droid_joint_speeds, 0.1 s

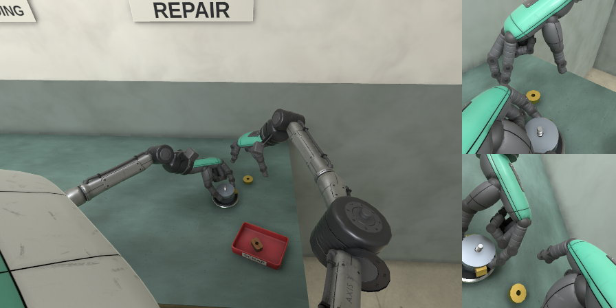R joints 84 25 -72 45 98 -62 -45, 684 -155 75, 0 -1 -100, 55 83 -1, 96, tips 15 -12 123, 23 101 126, 6 105 126, -10 40 66, -21 39 59. L joints 74 13 -74 55 97 -44 6, 610 -92 44, -30 -50 -82, -85 52 -1, 29, tips 15 -16 124, 15 -75 125, 6 -45 62, -10 -43 56, -22 -42 51. Torso joints 240. Base. Camera 41 -168 687, 75 8 -66, 8 -100 -2

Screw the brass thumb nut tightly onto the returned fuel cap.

[0.00, 0.00, 0.00, 0.00, 0.00, 0.00, 0.00, 0.07, 0.000, 0.057, 0.007, -0.002, -0.061, 0.009, 0.000, -0.059, 0.000, 0.000, 0.000, 0.000, 0.000, 0.000, 0.000, 0.00, 0.00, 0.00, -0.01, 0.00, -0.01, -0.01, 0.85, -0.009, 0.083, 0.014, -0.009, -0.080, 0.016, 0.000, 0.000, 0.000, 0.000, 0.000, 0.000, 0.000, 0.000, 0.000, 0.000, 0.000, 0.000, 0.00]
